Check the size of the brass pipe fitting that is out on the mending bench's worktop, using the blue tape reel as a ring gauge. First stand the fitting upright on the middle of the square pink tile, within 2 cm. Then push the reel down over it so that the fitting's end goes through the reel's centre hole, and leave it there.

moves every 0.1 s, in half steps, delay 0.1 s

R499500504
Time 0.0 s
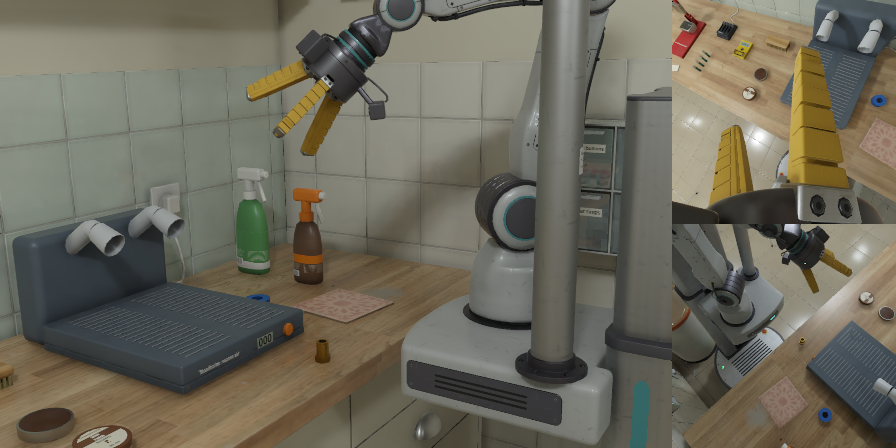C513 R478527523427568497493498600101e588478529

R504512509502498498500
R513530519509498496495
R520552532514496490500
R528570546519494487479
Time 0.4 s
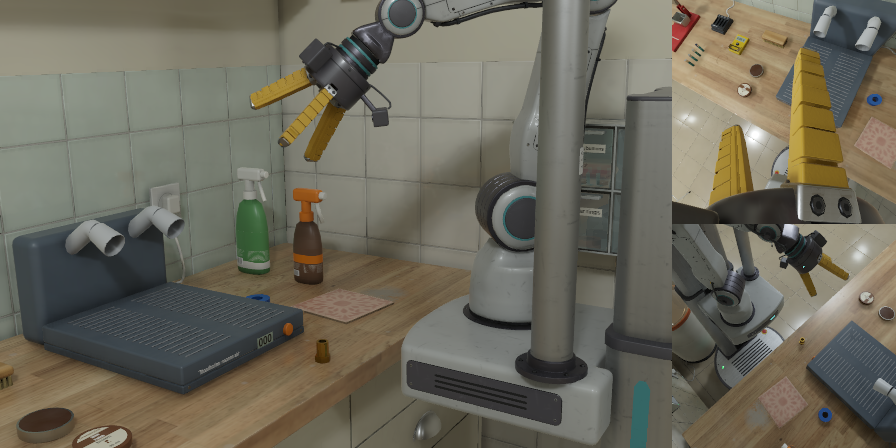C513 R480533526429571499491492599096e589478528

R535584553521494484500
R538588556522492482472
R536586556522492482500
R534580555518494483500
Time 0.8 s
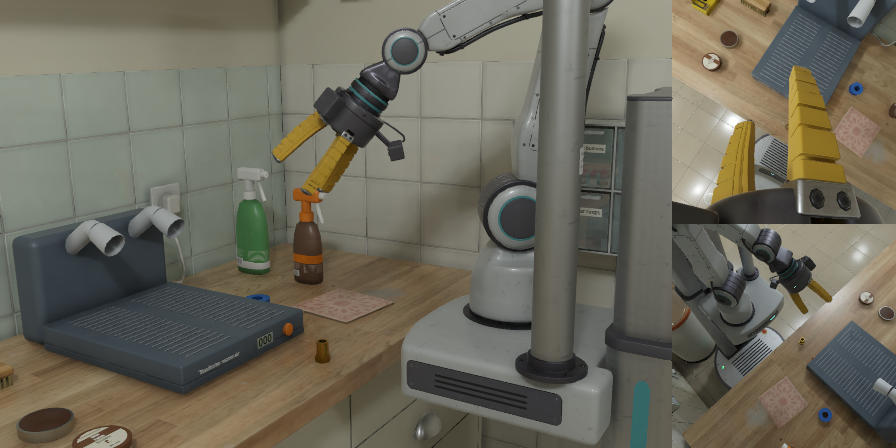C513 R489554538439579508482476595065e586478525

R528566546513496486500
R522546535510498490500
R514526523505498493500
R506510513
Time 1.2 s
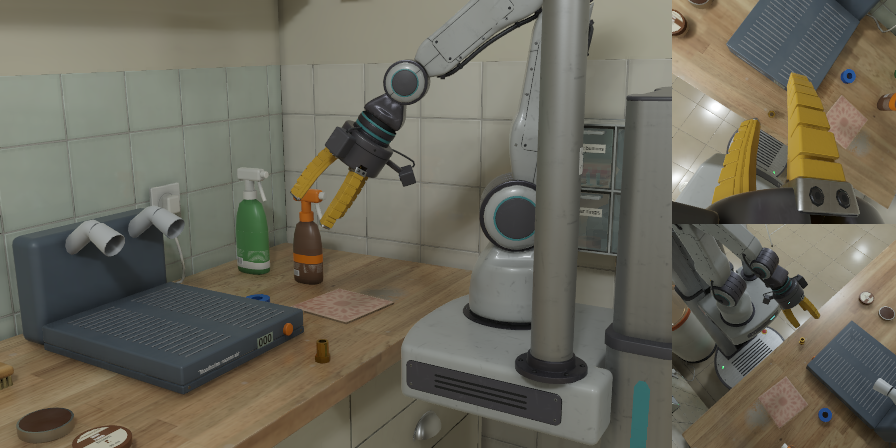C513 R493563543444582512478472593065e581477525

hold
hold
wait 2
R499500504500500500500
R499500506
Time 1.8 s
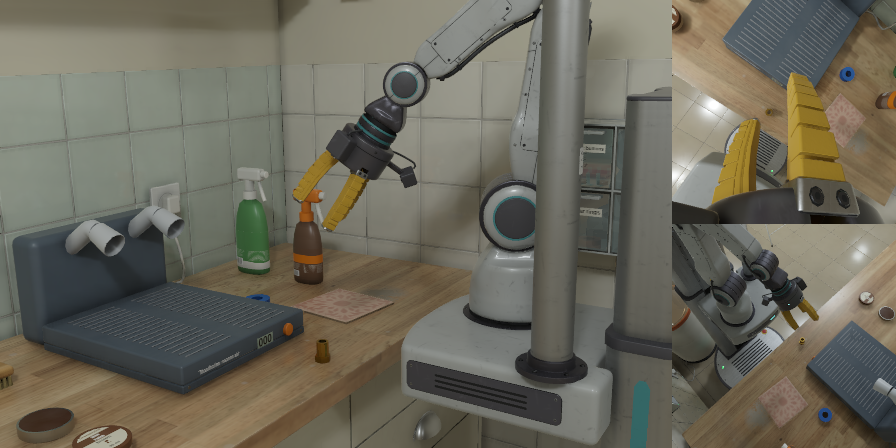C513 R493563544445582512478471593065e581477525

R499500506
hold
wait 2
R499508504e500506500
R500518502e500518500
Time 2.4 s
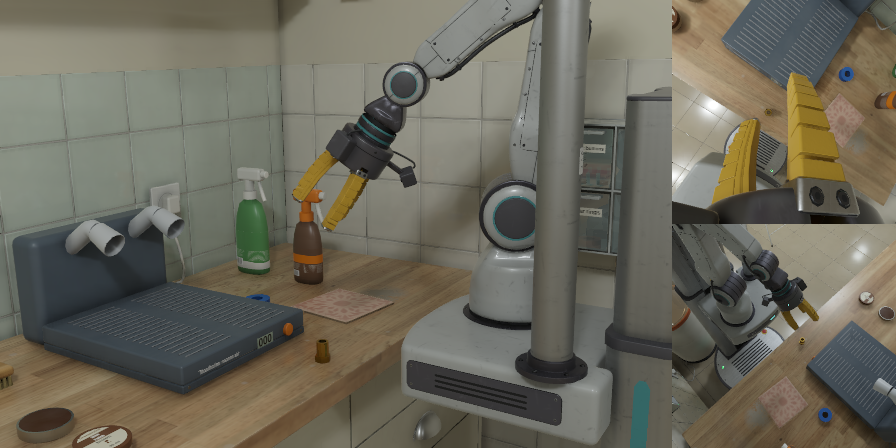C513 R493563544445582513479471593065e581477525

R500530502e500532500
R500542502e498538500
R499552504e491540502
R499550504e494540501
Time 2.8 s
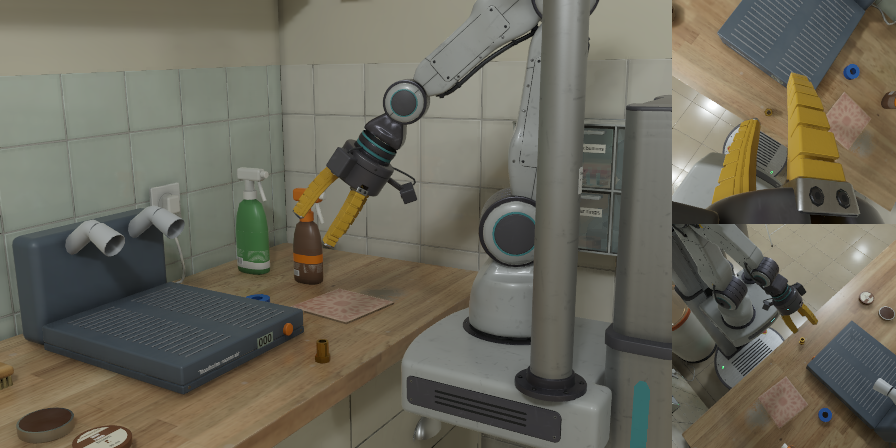C513 R493572544445582513479471593065e580485525

R500542502e500542500
R500540502e502542500
R500540502e500542500
R499542504e500540500
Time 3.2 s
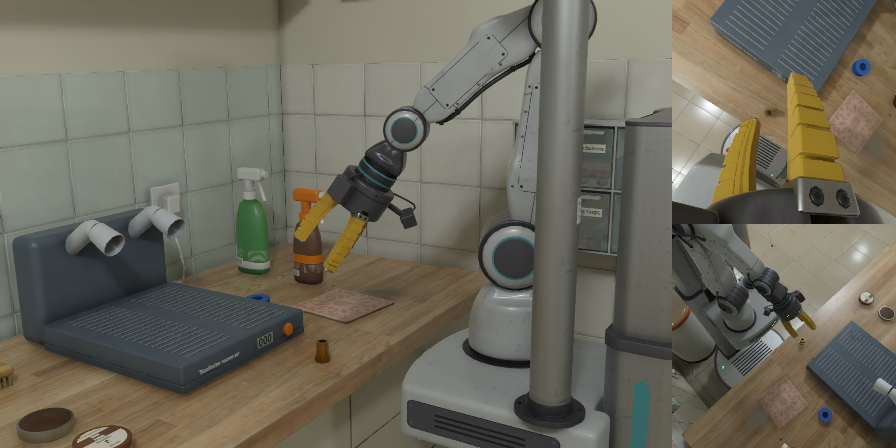C513 R493582544445582513479471593065e580494525

R499540504e500540500
R500540502e500540500
R500540502e500540500
R500538502e502540500
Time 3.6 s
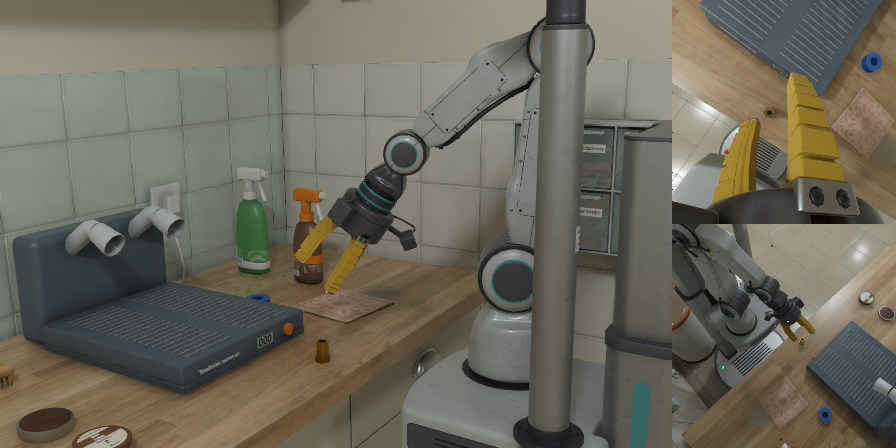C513 R493591544445582513479471593065e580502525

R500538502e500540500
R500540502e500540500
R499540504e500540500
R499536504e504542499
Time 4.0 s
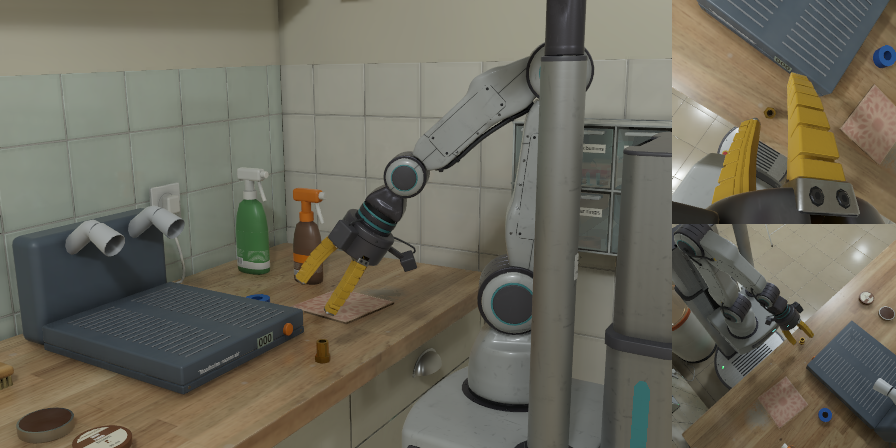C513 R493599544445582513479471593065e580511525

R500526502e511542498
R500514502e509526498
hold
hold
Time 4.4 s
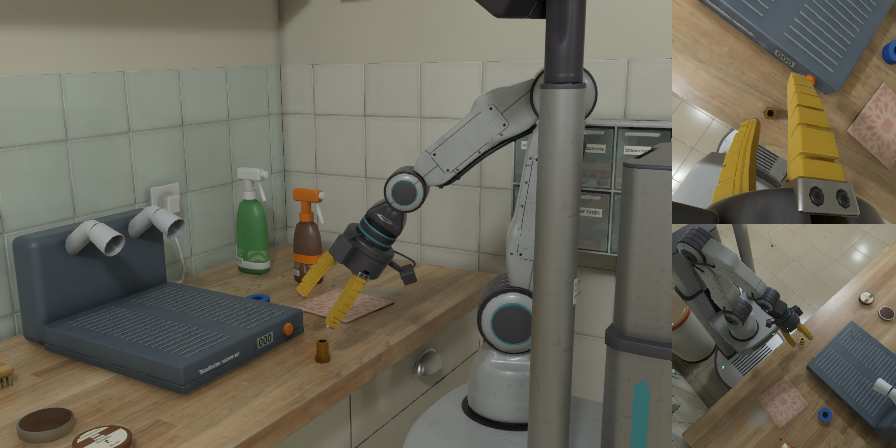C513 R493603544445582513479471593065e581517524

hold
hold
R500504502500500500479
R501514496499498496500
R500530490498496489500
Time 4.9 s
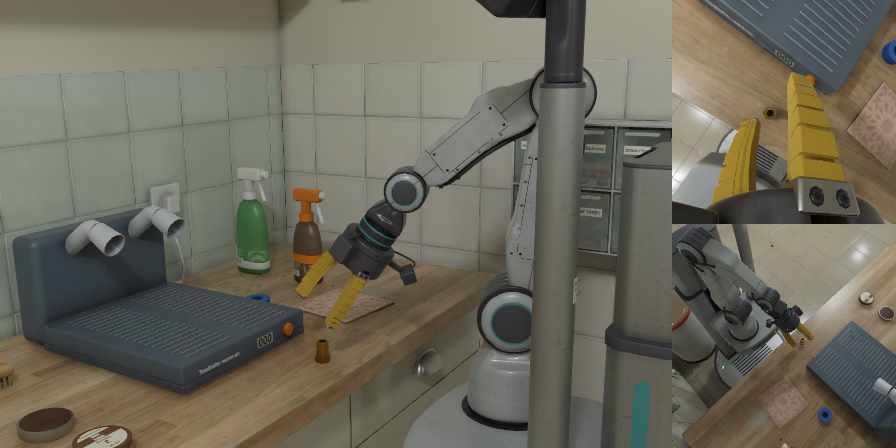C513 R493603544445582513478471593065e580517525

R500546488495494483500
R499556485496494481500
R496552489495496483500
R495546493497498485500
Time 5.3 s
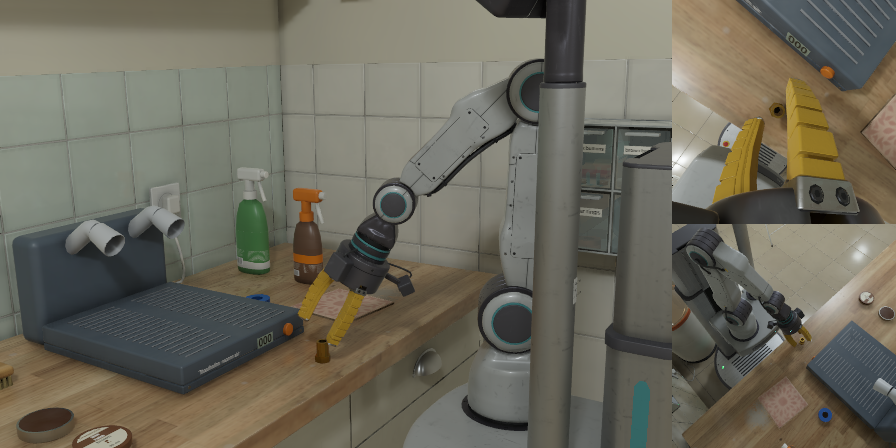C513 R493615541457590508471477593045e568516528

R494534497498498491500
R494524501
R498512502
R500504502
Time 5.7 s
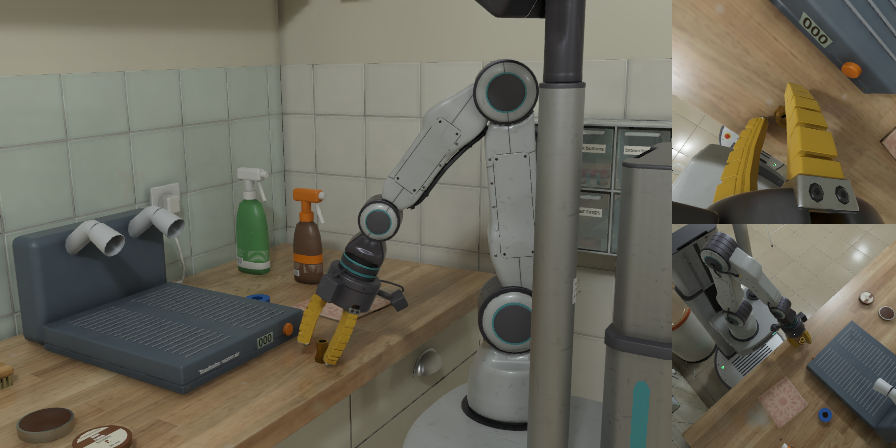C513 R492620541460591507469479593045e560516529

hold
R500500502500500500460
R500500502500500500460
R500500502500500500460
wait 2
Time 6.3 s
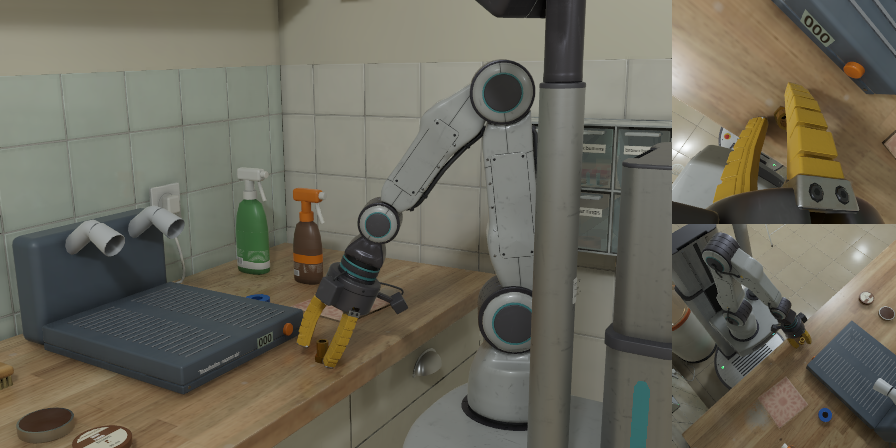C513 R492620541460591507469479593042e560516529

R500500502500500500460
R500500502500500500465
hold
hold
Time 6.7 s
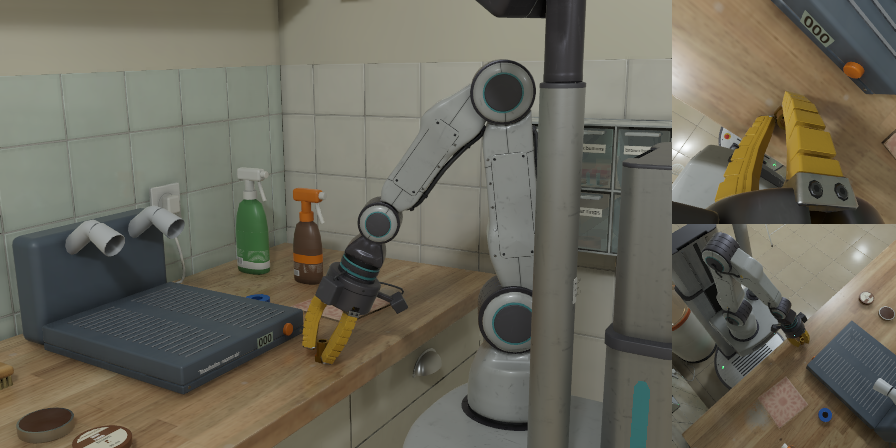C513 R492620541460591507469479593021e561516529

hold
hold
hold
hold
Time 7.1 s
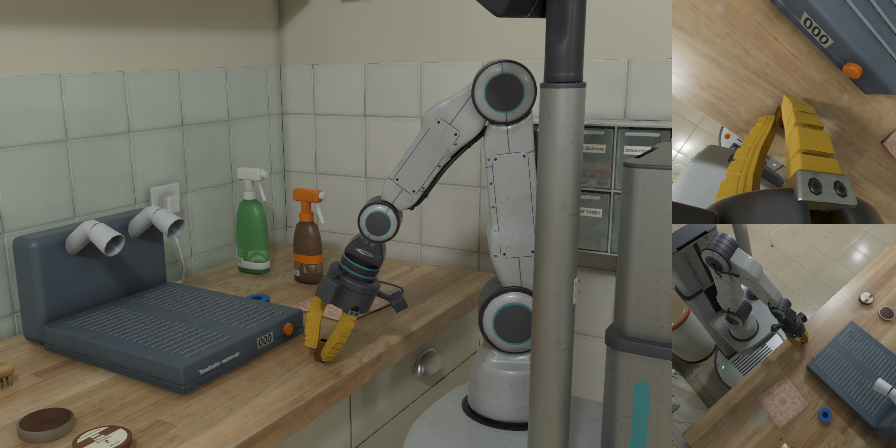C513 R492620541460591507469479593015e561516529

R500488502
R500470502499500504500
R500450508502502513500
R503436517504506521500
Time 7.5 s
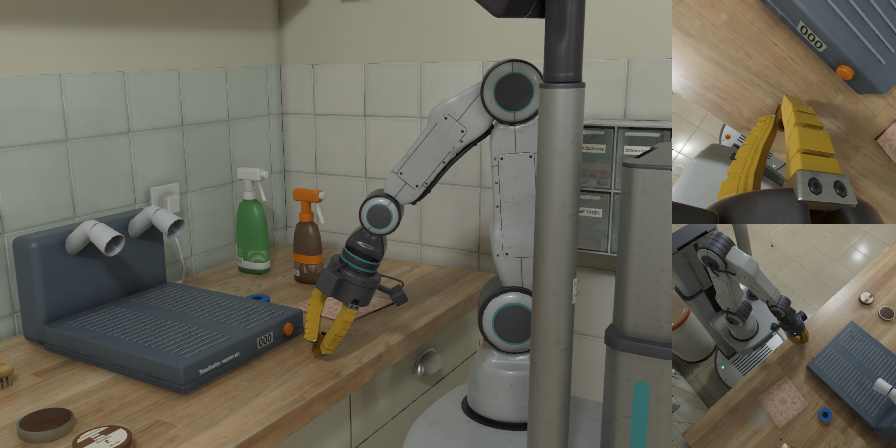C513 R492612542454588509472476593014e568516528

R506438534504512523500
R512448553504520519500
R516464576504528513500
R523478594503534507500
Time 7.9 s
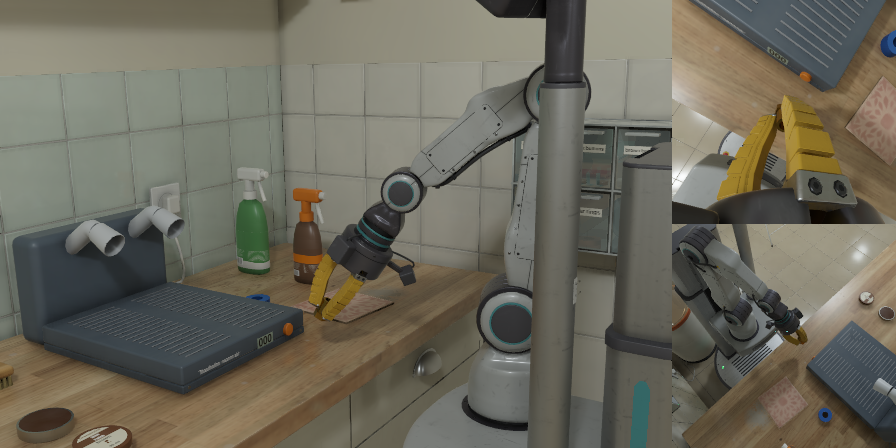C513 R494602553446582519491471595014e580517523

R524490606504538503500
R525498613502538500500
R526502617502538498500
R525500617500536498500
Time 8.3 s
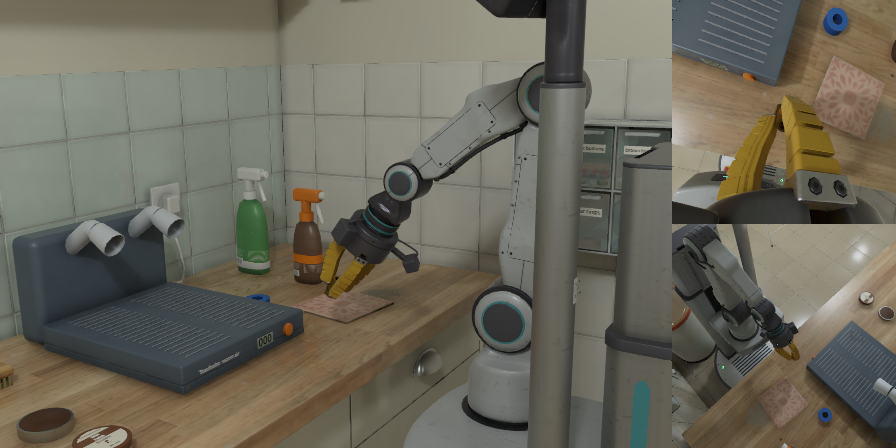C513 R499601575452581534517471594014e575516522

R522500608494532489500
R520502599485526481500
R515506590480522478500
R511508583478518477500
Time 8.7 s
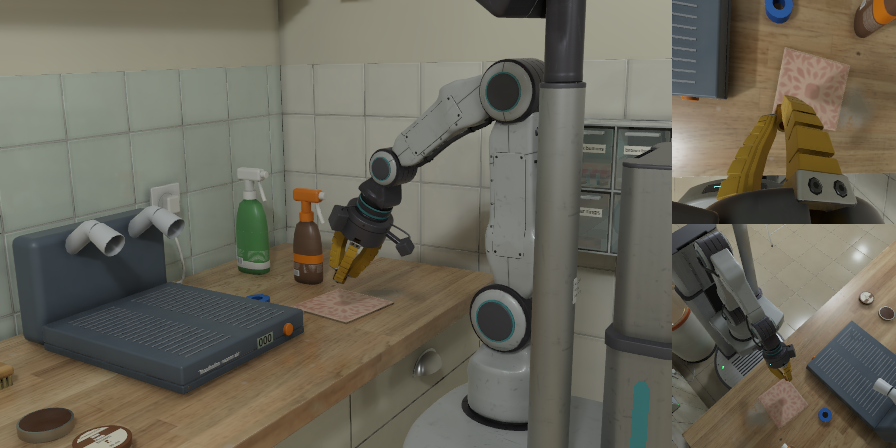C513 R501601592468589532530477593014e563516531

R508516577476516477500
R505526568476514477500
R500538555477508479500
R496546542479504484500
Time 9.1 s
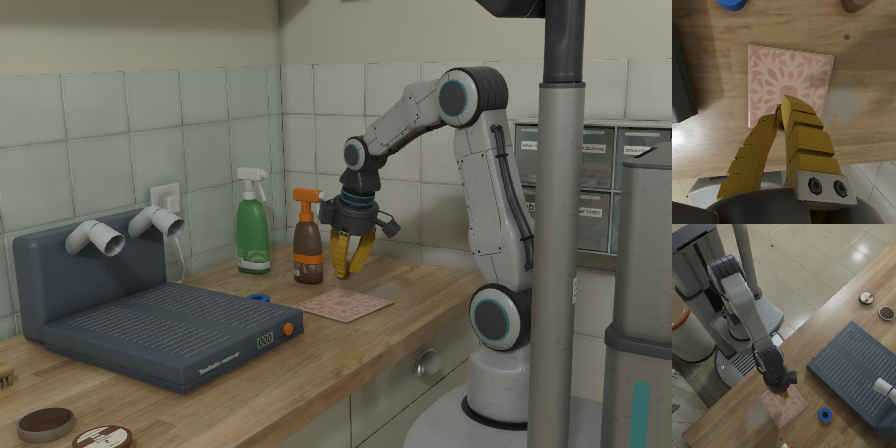C513 R502606606486597517536489593014e549520549

R495544528484504487500
R495536513489502492500
R497520506495500495500
hold
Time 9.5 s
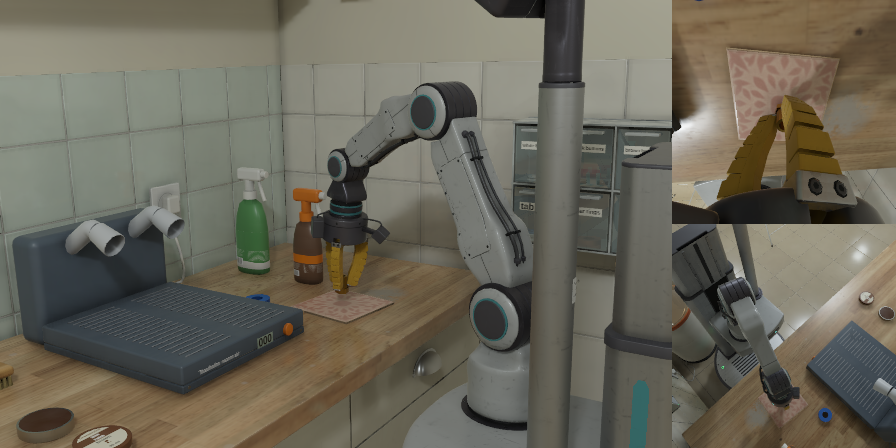C513 R501614610493599508537495593014e542525558

hold
hold
hold
hold
R501500496
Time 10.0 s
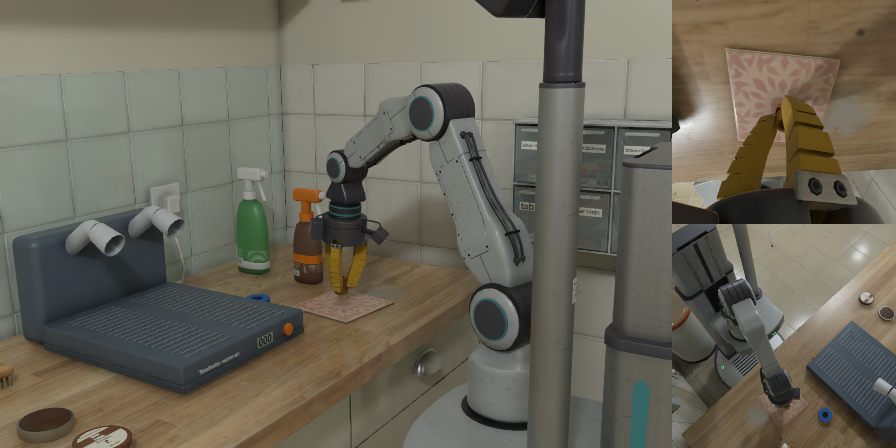C513 R501614610493599508536495593014e542525558

hold
hold
R500498502500500500500
hold
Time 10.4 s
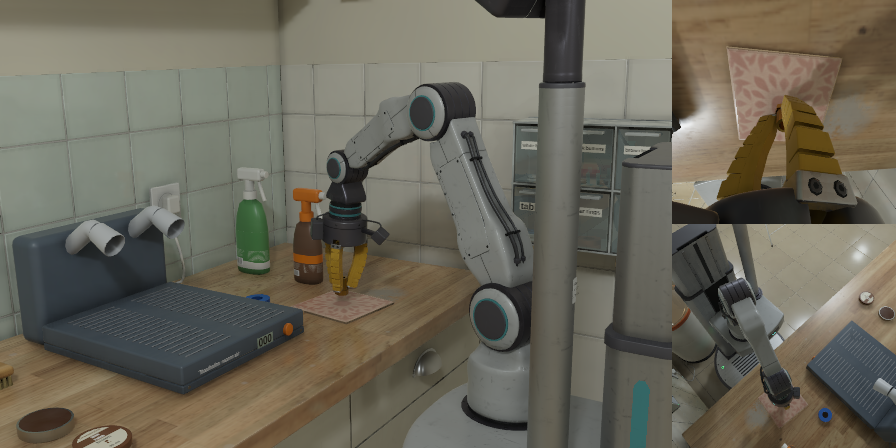C513 R501614609493599508536495593014e542525558

R500502500
R500514498498500500500
R501526496496500497500
R500524498
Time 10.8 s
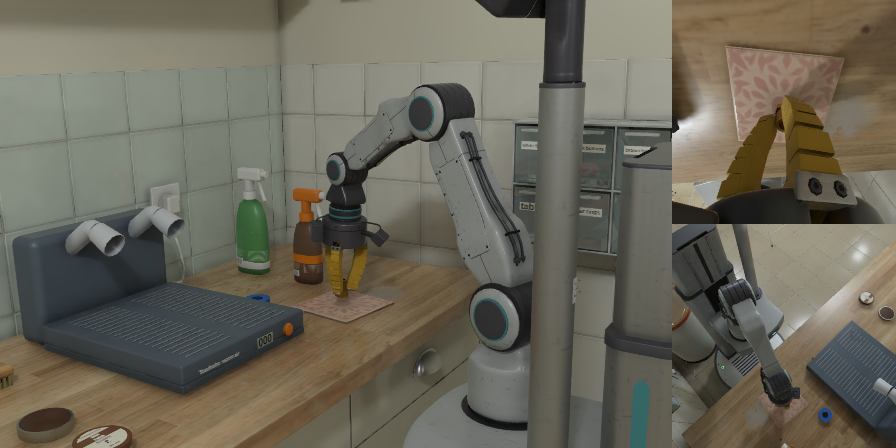C513 R501616609494600507536495593014e541525559

R500518498498500498500
hold
hold
R502502500500500500500
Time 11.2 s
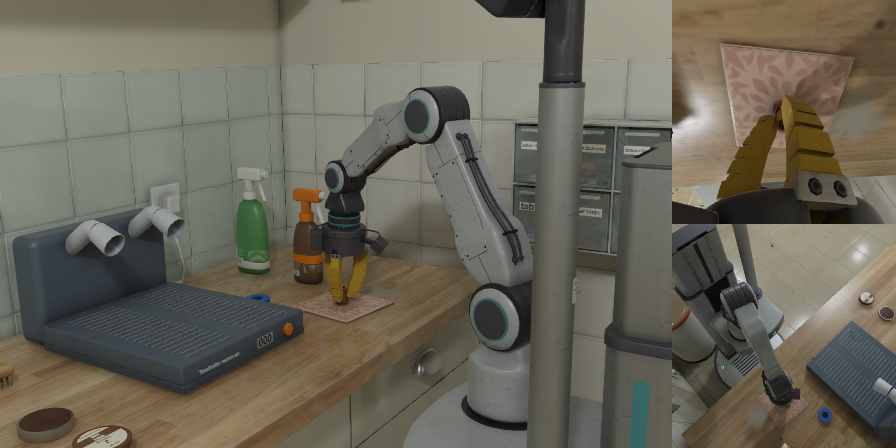C513 R501619609495600506536496593014e541526560

hold
R502502500500500500523
hold
hold
hold
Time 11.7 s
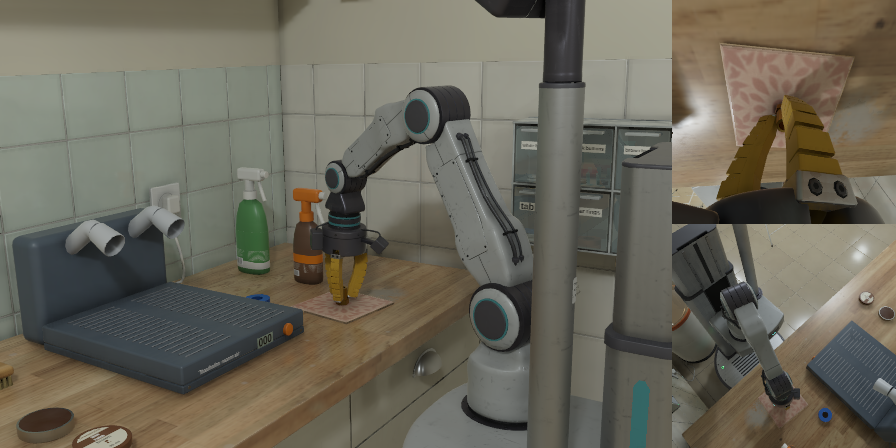C513 R501619609495600506536496593018e541526560

R500500502
hold
R500496502500500500518
R500484500502500500500
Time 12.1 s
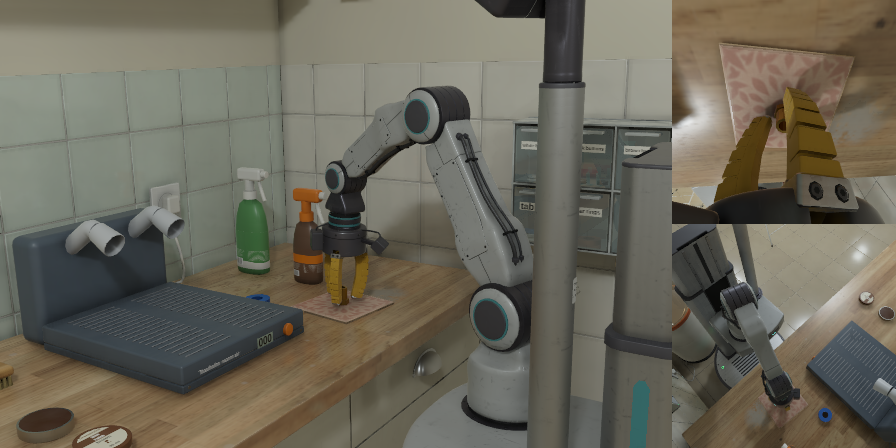C513 R501619609495600506536496593042e541526560

R503470496504500503525
R505464495509500506500
R503464496513500509500
R502468498511500508500
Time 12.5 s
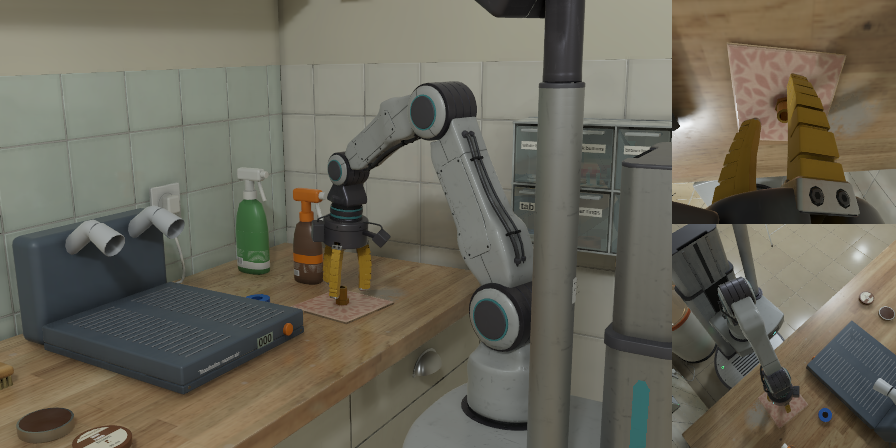C513 R501612608490599512536492593068e545523554

R502478498507500505500
R500488500
hold
R500500502500500500500
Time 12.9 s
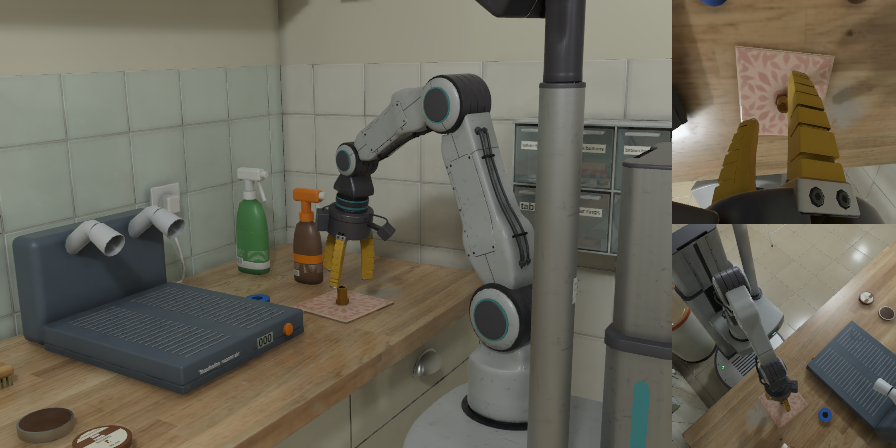C513 R502608608488598515537490593068e547521551

hold
R498500502502500500500
R487498504505496505500
R473494505511494508500
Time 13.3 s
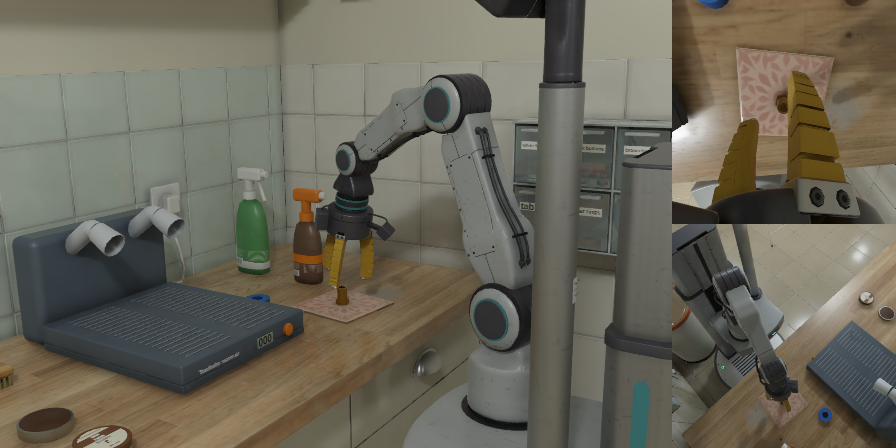C513 R500608608486598517536489593068e547521551

R454492505516492513500
R442492507519490518500
R433494510523488521500
R425494510523488521500
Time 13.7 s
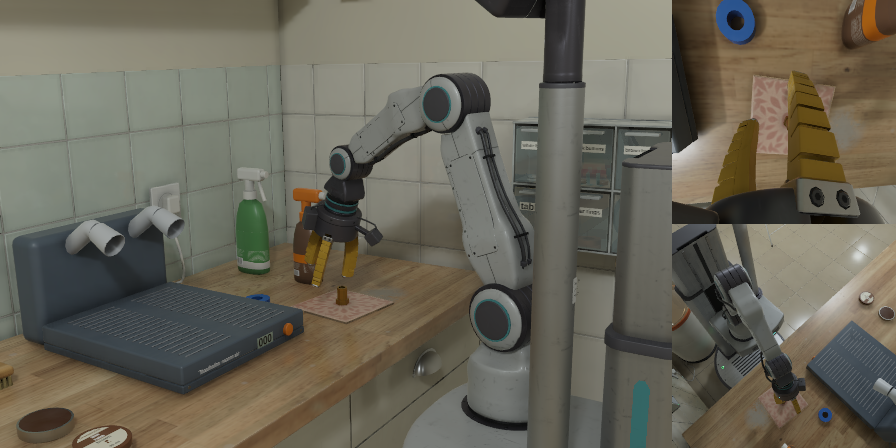C513 R489607610473592529531480593068e546521549

R413496510513488515500
R406500511505486505500
R411504509493488493500
R422506505483490482500
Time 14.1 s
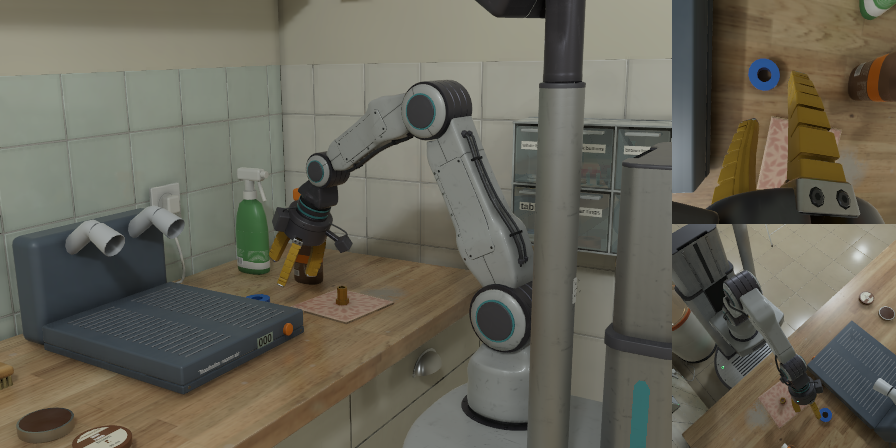C513 R470606612467590529523478595068e536526554

R436510506481492480500
R450516505485494483500
R471518505488496488500
R485518503492498490500
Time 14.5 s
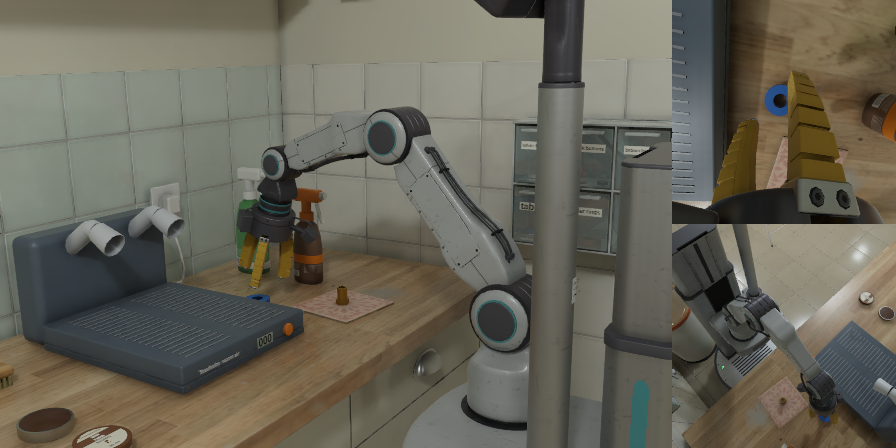C513 R459610613479596517516486598068e523536563

hold
R498504502
hold
hold
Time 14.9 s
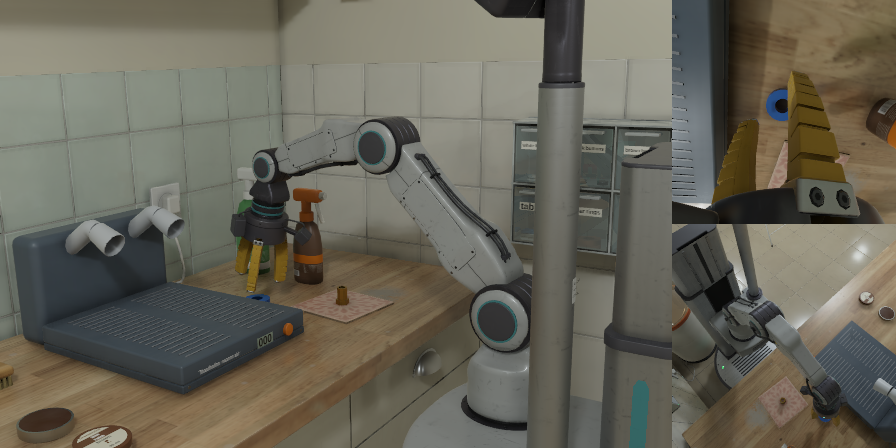C513 R458611613481597515515488598068e521539564

R502512498495500495497
R502526498490500488500
R500536500487500483500
R500538500487500483500
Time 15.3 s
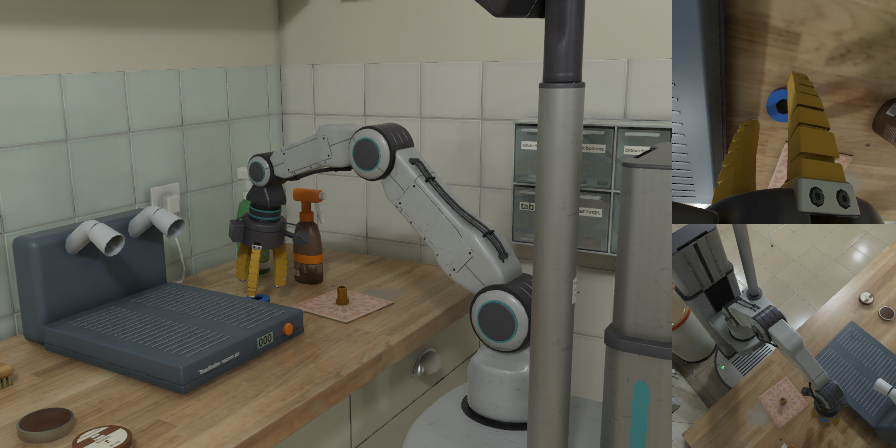C513 R458616613489599509515493599066e517544567

R498534502490500488500
R498528502
R500516502498500498500
hold
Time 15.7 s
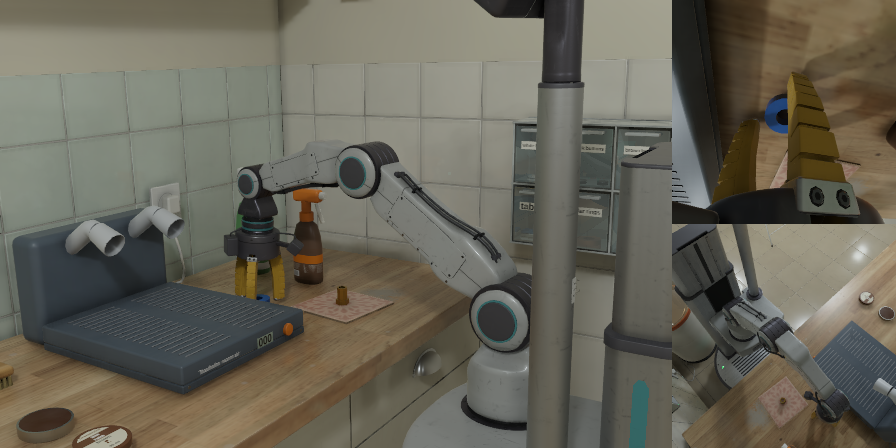C513 R458622613495600504514496599066e513550570

hold
R502498500500500500467
hold
hold
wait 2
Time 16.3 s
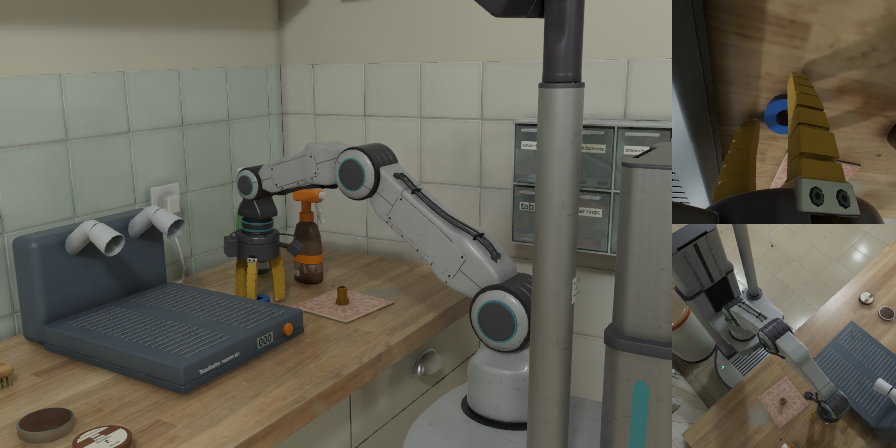C513 R458622613495600504514497599061e513550570

hold
hold
hold
hold
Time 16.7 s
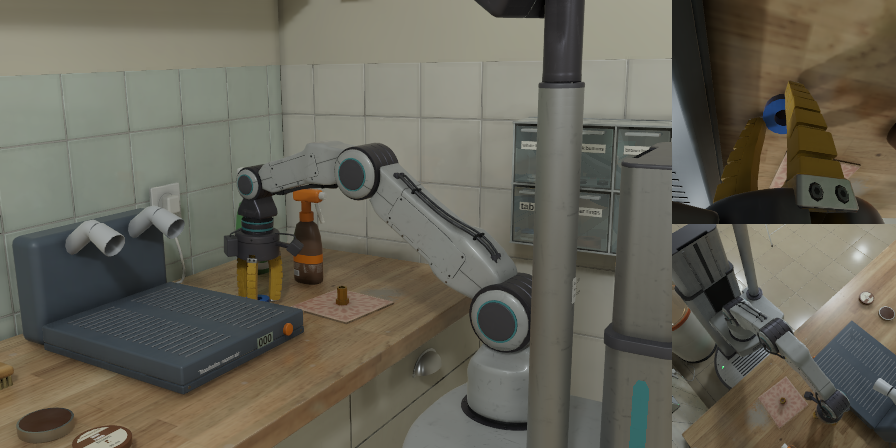C513 R458621613495600504514497599047e513550570

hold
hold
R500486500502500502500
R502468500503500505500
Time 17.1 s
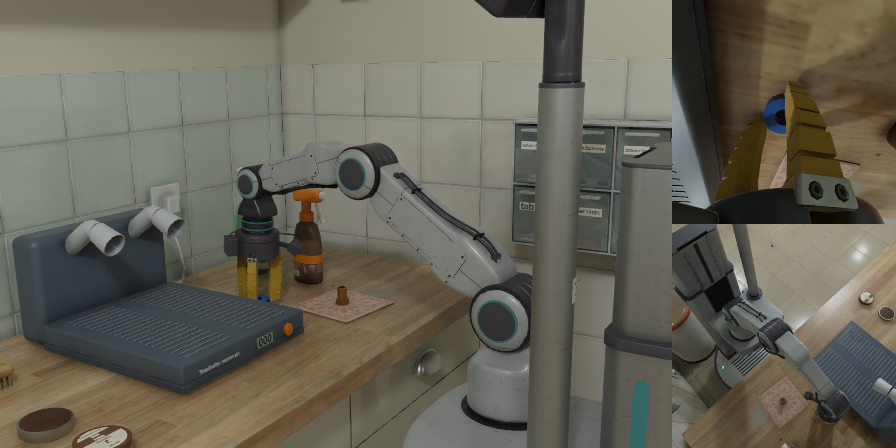C513 R458621613494600505514496599046e513550570

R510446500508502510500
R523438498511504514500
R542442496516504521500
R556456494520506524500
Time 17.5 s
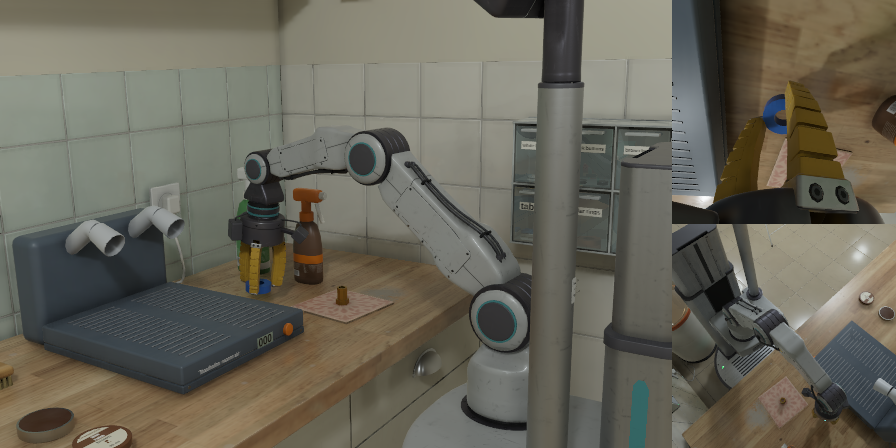C513 R461610613486598512517491598048e523537563

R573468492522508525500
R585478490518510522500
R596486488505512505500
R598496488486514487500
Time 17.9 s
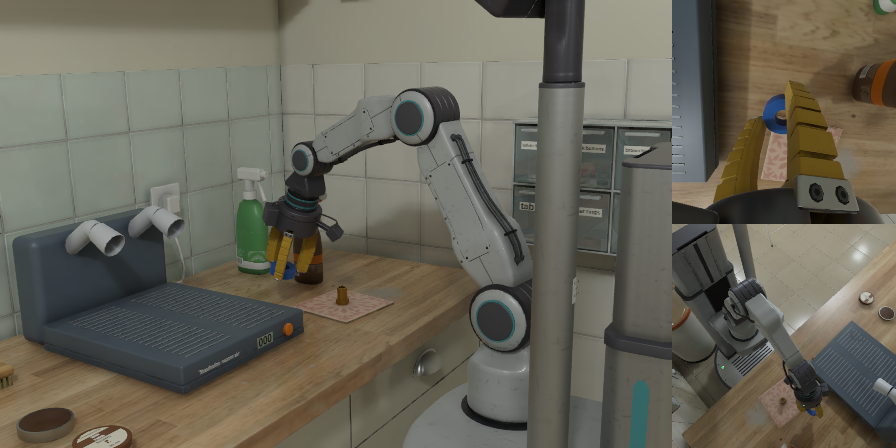C513 R477604610471592527525480595048e542523551

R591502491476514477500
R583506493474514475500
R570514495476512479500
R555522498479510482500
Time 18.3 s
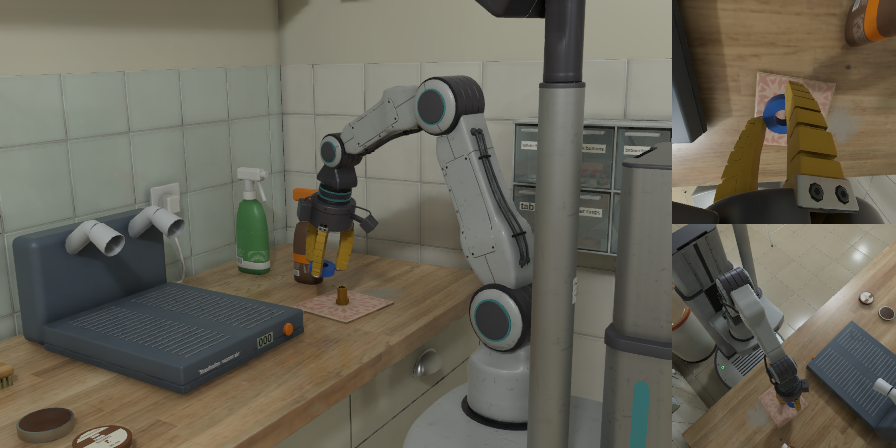C513 R497604608489598513534491594047e545522553

R532528502486506487500
R511530506491502492500
R503520505
hold
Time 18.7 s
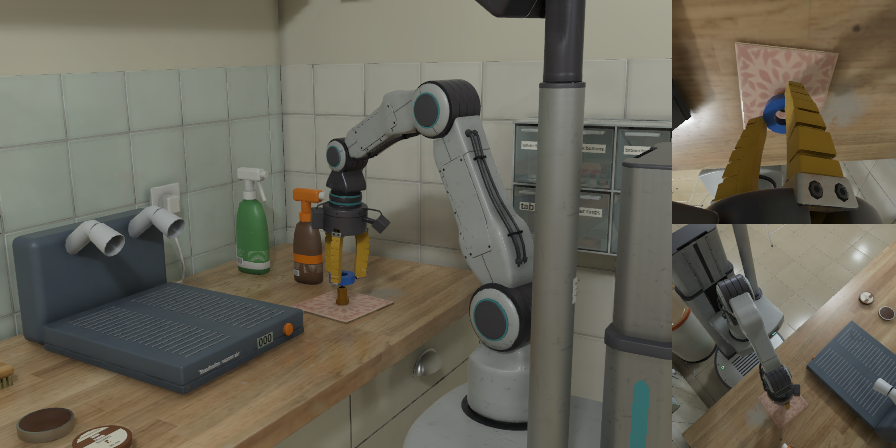C513 R501610608495600506536496593046e543524557

R500500500
hold
hold
R500504502498502498500
R500506502496502497500
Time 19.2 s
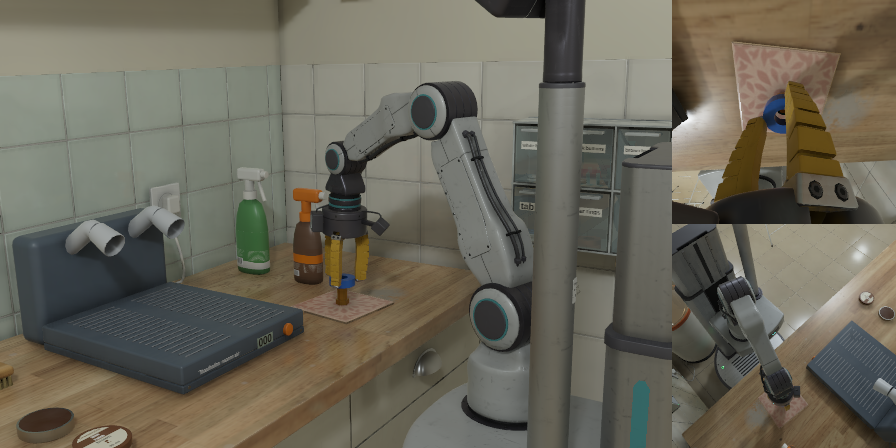C513 R501610608496600505536497593046e543524557

R500506502496500497500
R500508500
R500510500
R500510500
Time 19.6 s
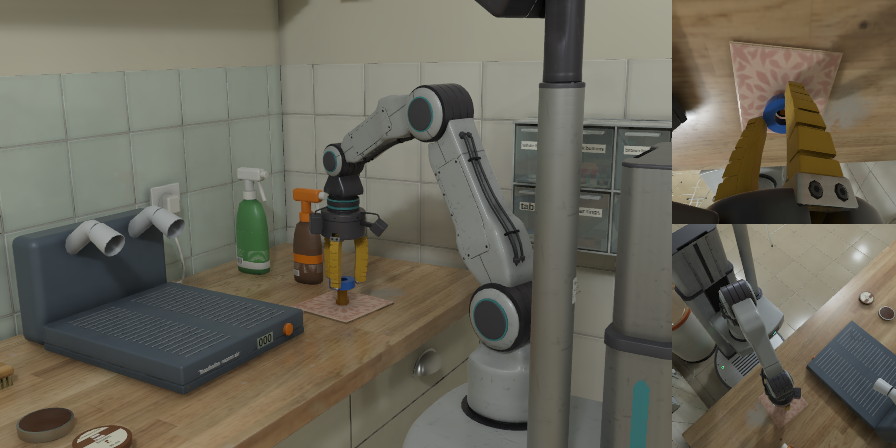C513 R501612608497600504536498593046e542525559

R500510500
R500512502
R500512502
R502510500
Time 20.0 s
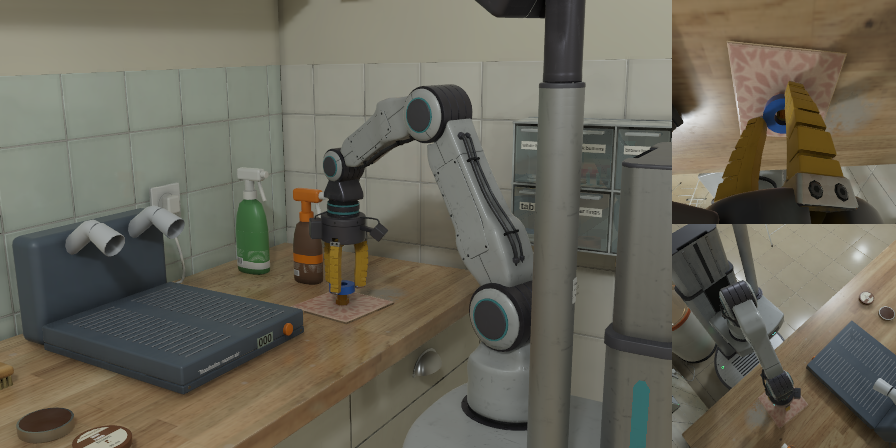C513 R501614609497600504536498593046e541526559

R502510500
R500510500
R500512500
R500512500
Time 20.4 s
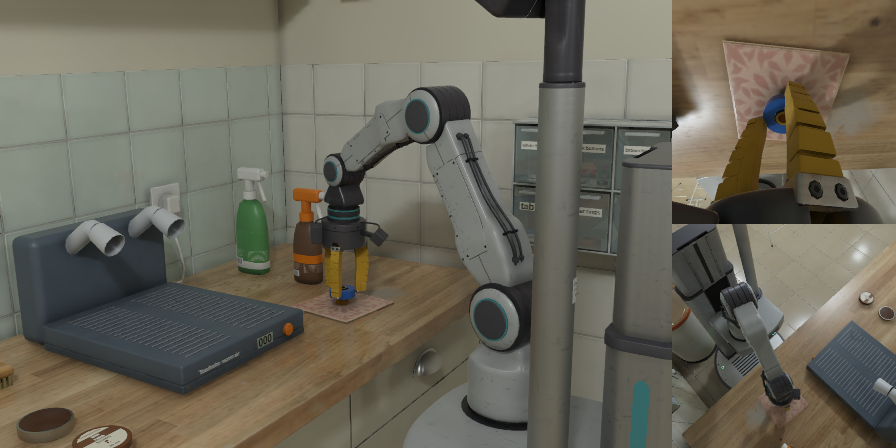C513 R501616608497600504536498593046e541526560

R500510502
R500500500
hold
hold
